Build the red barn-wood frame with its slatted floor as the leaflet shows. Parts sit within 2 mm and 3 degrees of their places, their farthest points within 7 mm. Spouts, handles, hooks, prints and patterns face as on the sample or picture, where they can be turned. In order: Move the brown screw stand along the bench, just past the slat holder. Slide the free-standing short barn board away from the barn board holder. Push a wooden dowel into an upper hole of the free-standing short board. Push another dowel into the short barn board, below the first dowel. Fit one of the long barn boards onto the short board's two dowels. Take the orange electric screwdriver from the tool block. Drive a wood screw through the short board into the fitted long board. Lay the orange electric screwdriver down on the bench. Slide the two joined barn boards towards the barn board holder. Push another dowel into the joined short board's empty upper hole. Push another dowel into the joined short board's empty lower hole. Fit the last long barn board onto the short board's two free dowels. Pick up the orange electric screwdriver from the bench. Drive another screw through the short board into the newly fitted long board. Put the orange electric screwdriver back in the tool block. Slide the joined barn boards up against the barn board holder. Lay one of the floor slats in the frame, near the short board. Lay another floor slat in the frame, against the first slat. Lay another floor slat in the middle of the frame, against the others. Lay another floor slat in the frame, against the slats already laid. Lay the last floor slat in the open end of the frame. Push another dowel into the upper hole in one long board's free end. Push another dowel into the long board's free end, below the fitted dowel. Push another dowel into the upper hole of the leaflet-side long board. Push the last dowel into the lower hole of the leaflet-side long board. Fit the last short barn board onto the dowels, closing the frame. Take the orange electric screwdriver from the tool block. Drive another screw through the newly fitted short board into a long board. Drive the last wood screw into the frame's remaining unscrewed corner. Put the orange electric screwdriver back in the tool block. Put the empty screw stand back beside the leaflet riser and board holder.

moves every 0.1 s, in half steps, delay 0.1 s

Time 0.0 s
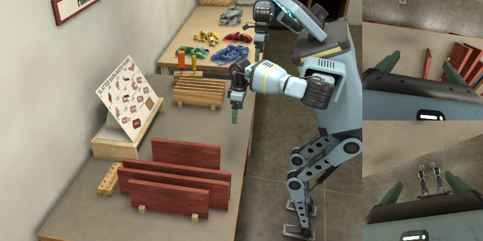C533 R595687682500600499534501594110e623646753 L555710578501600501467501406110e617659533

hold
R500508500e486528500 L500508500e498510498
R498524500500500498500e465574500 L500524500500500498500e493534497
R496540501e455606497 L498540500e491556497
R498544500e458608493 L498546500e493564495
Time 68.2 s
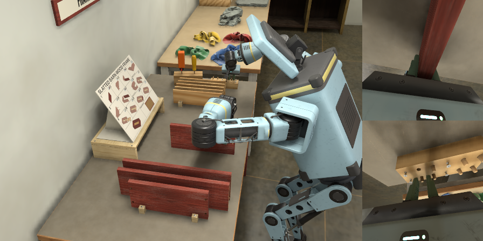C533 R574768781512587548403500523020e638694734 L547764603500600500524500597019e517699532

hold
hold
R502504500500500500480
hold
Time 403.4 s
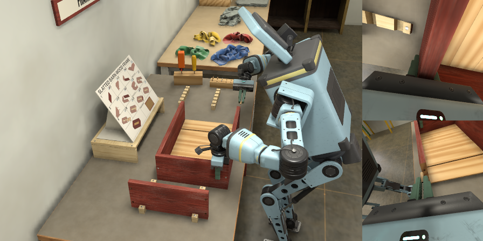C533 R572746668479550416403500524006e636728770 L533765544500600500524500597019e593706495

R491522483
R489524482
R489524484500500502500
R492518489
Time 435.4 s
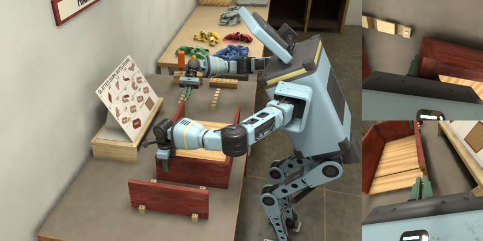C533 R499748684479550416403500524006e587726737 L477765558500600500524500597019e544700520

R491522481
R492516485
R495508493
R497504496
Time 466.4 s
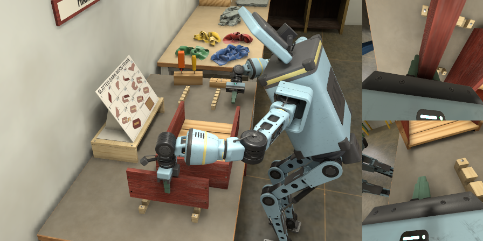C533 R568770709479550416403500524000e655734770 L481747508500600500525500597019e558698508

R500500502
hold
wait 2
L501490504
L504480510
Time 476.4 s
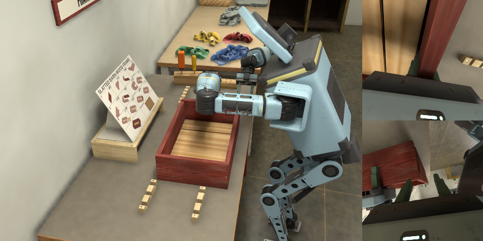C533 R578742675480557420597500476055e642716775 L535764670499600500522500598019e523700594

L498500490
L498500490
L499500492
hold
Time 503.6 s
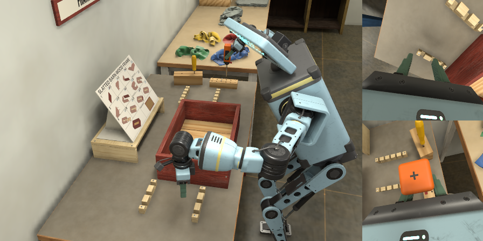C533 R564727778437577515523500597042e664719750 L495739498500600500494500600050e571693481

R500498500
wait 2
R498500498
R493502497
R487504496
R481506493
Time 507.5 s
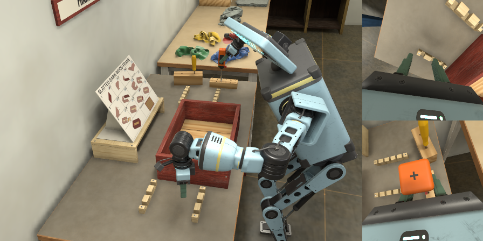C533 R555733777437576515523500597042e661717752 L495739497500600500494500600050e571693481

hold
hold
hold
hold
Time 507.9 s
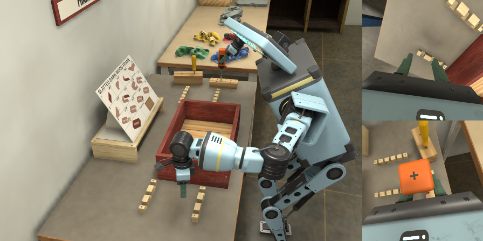C533 R555733777437576515523500597042e661717752 L495739497500600500494500600050e571693481

hold
hold
hold
hold
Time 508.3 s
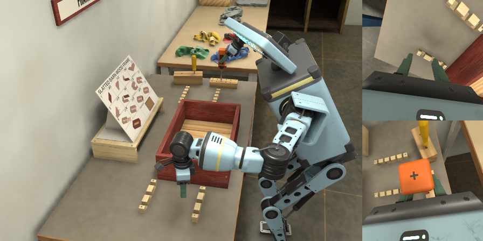C533 R555733777437576515523500597042e661717752 L495739497500600500494500600050e571693481

L508500509500502500500
L516500522500504500500
L531498542500506500500
R502510500 L544498562500510500500
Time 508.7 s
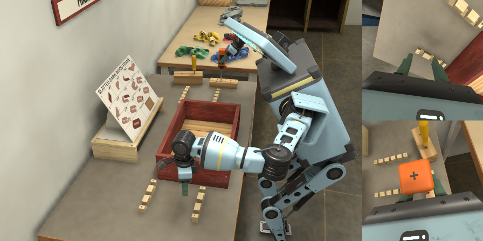C533 R555733777437576515523500597042e661717752 L498739501500600500496500600050e572693481

L555498576500514500500
R500508500 L562498585500516500500
R500506502 L567498588500516500500
R500500502 L567498590500516498500
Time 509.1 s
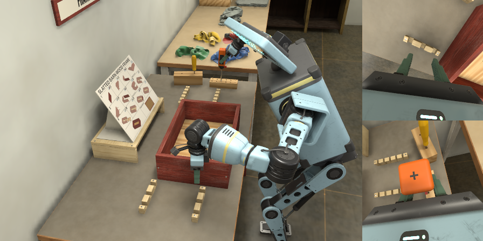C533 R555733777437576515523500597042e661717752 L511739517499600500506500600050e577694478

R500490500 L567500590502516498500
R500478500e497496505 L567500588502516500500e492490503
R500466500e489498506 L561500579500514500500
R500462500e489498506 L552498569500512498500
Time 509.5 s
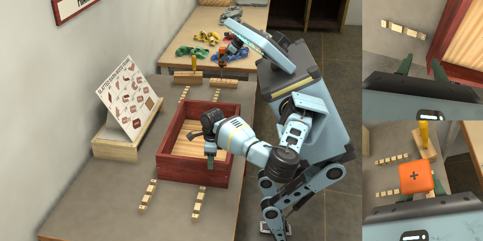C533 R555730777438577515523501597042e660717753 L526739536499600500518501598050e577694478

R500454498e483488509 L536498549502510498500
R500446498498502500500 L521502529
R503426493486508500500e474466516 L510500513
R504412487475512498500
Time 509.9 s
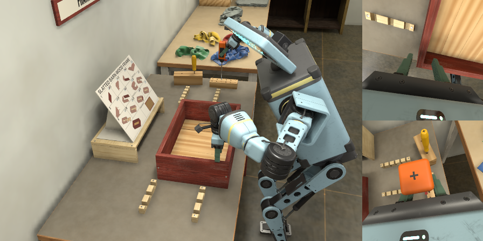C533 R555719777438577514525503597042e657715755 L533739545500600500524500597050e574692480

R503408483469514497500
R503404483467516497500
R505406481467516495500
R504410477467518495500
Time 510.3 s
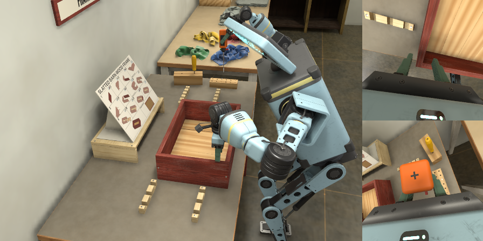C533 R557699773440580501535524590042e648706759 L533738545500600500523500597050e574692480

R507418468466518493500
R510430460466518493500
R514442451468518491500
R517454443468516489500
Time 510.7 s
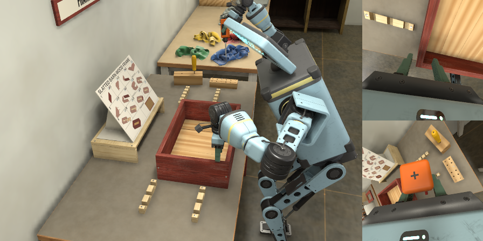C533 R558682765444582488548544576042e636699762 L533739545500600500523500597050e574692480

R521466432468516489500
R524478421468518489500
R526486413469518487500
R527494406469516485500
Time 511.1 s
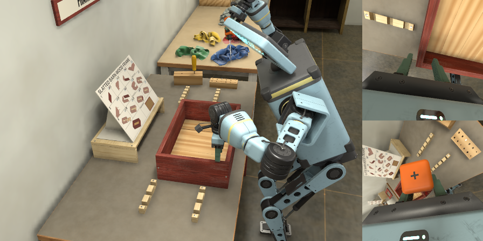C533 R563676749449582475561555556042e632696762 L533739545500600500523500597050e574692480

R525502407469516485500
R526510411469516483500
R525520419469516483500
R523530429469518483500
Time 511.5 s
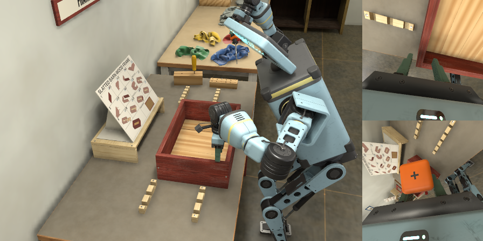C533 R569677729455581463574557535042e634697762 L533739545500600500523500597050e574692480

R519542442470516480500
R516554451472516478500
R512566462472516478500
R510578472472516478500
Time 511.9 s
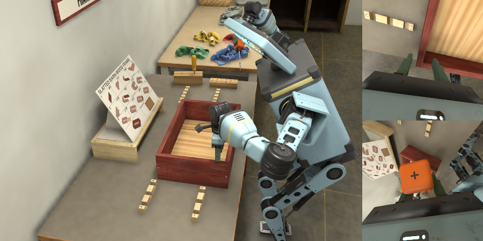C533 R573687717462578451586550513042e642700761 L533739545500600500523500597050e574692480

R509586480474514476500
R508592485474514476500e557522479 Le498500500
R506594487476516476500e551520478
R506594489475514474500e541510479
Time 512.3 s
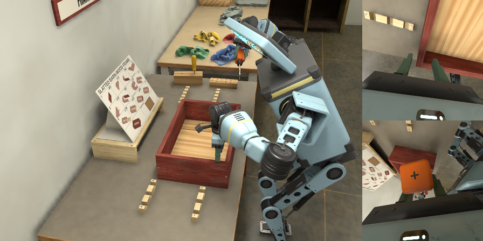C533 R574706713469573439594534494042e655705756 L533738545500600500523500597050e574692480

R508594489477512471500e536500484
R508590487479512473500e524498488 L500500500e498502500
R506580489482512475500e513498494 Le500498500
R505566493484510478500e506494499
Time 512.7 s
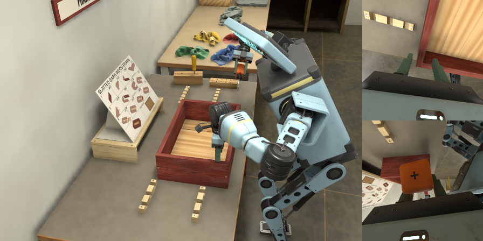C533 R575727710478567429597512481042e663706753 L533738545500600500523500597050e574692480

R505548495489506484500e502496502
R503526495494504491500
R500512498
hold
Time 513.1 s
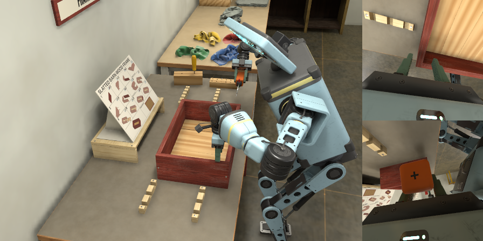C533 R576737709481564426597500476042e663705753 L533739545500600500523500597050e574692480

hold
hold
R500502500 L500510498
R500510500 L500522498
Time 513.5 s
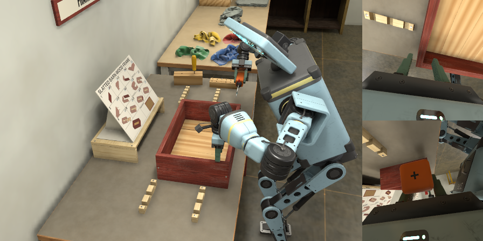C533 R576737709481564426597500476042e663705753 L533739545500600500523500597050e574692480

R498520500 L502538498
R496530501 L501552496
R496540501 L499568496
R496544501 L500576498498502500500
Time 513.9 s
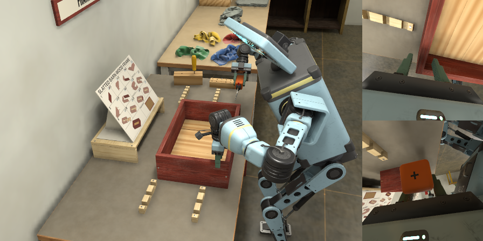C533 R575743709481564426597500476042e663705753 L533748545500600500523500597050e575695479

R496540501e491504506 L500570500
R496534503500498500500e491504506 L500558500
R496524503e493502505 L500540500
R498514500e496502503 L500522500e498498500
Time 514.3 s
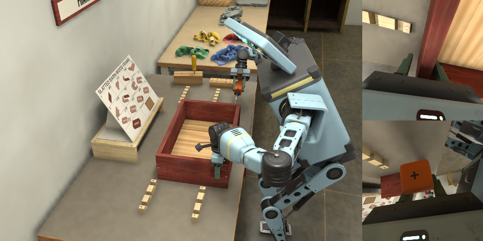C533 R574751709482564425597500477042e661705754 L533763545500600499524500597050e574699479

L500508500e500494500
hold
hold
L500500500500500500460
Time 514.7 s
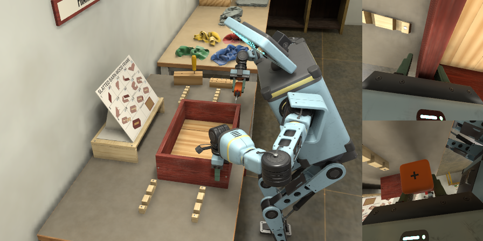C533 R574753709482564426597500477042e660705754 L533765545500600500524500597050e574699479

L500500500500500500460
L500500500500500500460
L500500500500500500466
hold
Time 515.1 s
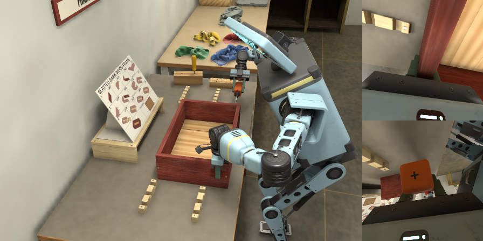C533 R574753709482564426597500477042e660705754 L533765545500600500524500597019e574699479

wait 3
R502502500 L500500500500500500500
R504506499
R508512499
R512518498
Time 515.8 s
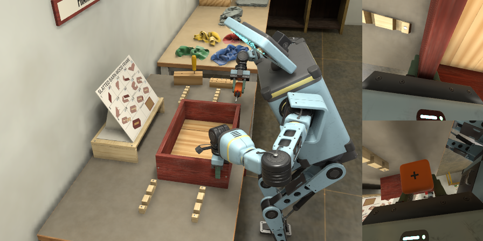C533 R574753709482564426597500477042e660705754 L533765545500600500524500597019e574699479

R515524495
R517526495e513506494
R516524497
R514518498
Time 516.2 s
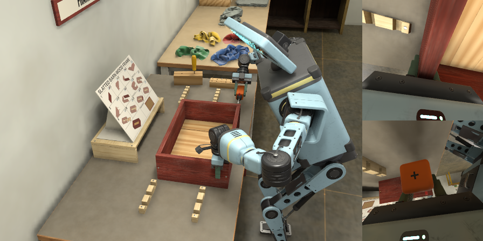C533 R578759708482564426597500477042e662705753 L533765545500600500524500597019e574699479

R510512496
R506508499
R502504500
R500502498
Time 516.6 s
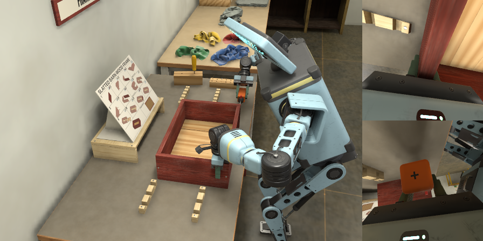C533 R580762708482564426597500477042e664705752 L533765545500600500524500597019e574699479

R499502494
R499504494
R499504494
R498502490
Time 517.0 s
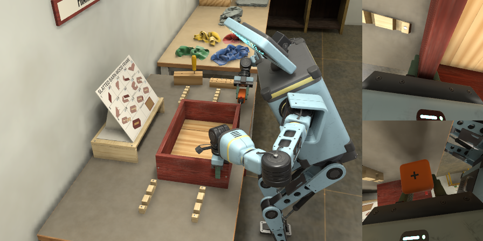C533 R580763707482564426597500477042e663705753 L533765545500600500524500597019e574699479

R498500490
R498498488
hold
R498498488
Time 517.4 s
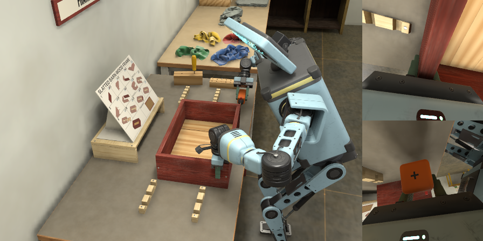C533 R579764706482565426597500476042e663705753 L533765545500600500524500597019e574699479

hold
R498496486
hold
R500494486
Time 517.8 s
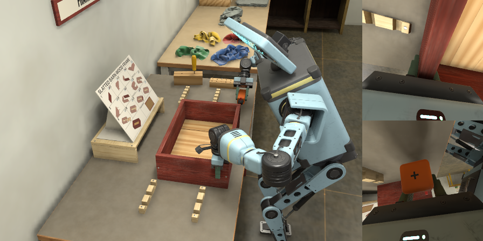C533 R579764706482566427597500476042e663704753 L533765545500600500524500597019e574700479

hold
hold
hold
R500496488
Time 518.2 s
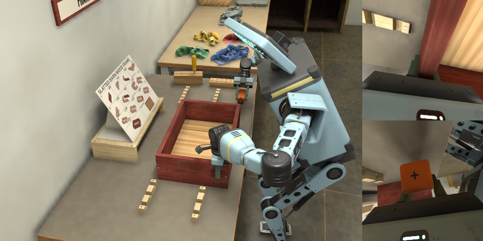C533 R579764706482566427597500476042e663704753 L533765545500600500524500597019e574700479

R501496492
R500496498
R501494504
R501494508
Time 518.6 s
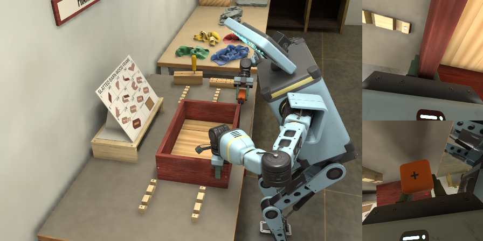C533 R580764706482565426597500477042e663704753 L533765545500600500524500597019e574699479

R502494510
hold
hold
hold
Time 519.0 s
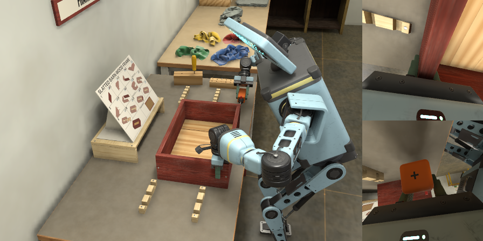C533 R580763708482564426597500477042e663704753 L533765545500600500524500597019e574699479

R502496502
R502494502
hold
R500498498
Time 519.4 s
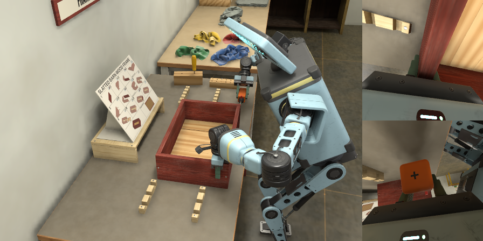C533 R580762708482564426597500477042e664704752 L533765545500600500524500597019e574699479

R499502496
R499504494
R499504492e498510502
R499502492e498508500
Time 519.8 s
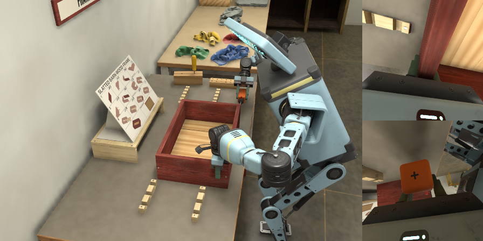C533 R580763707482564426597500477042e663704753 L533765545500600500524500597019e574699479

R499502496
R499502496
R499498494
R499496492
